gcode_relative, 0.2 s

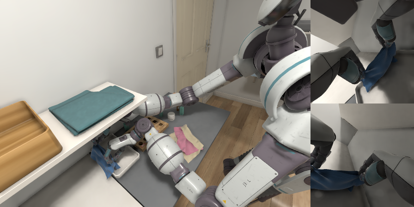R 908 149 108, 35 35 -87, 62 61 49, 0, tips 22 56 150, 31 68 154, 5 65 153. L 769 220 84, 35 36 -87, -61 -61 -50, 0, tips 20 -50 151, 26 -70 154, 7 -70 153. Base. Camera 358 603 755, 27 -78 -57, -96 -27 -9

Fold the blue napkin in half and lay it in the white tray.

T1 G91 G1 X-3.1 Y-8.3 Z-7.3 A-1.3 B0.7 C0.0 S0.0
T2 G91 G1 X-5.0 Y-10.5 Z-6.7 A-0.7 B0.8 C0.0 S0.0
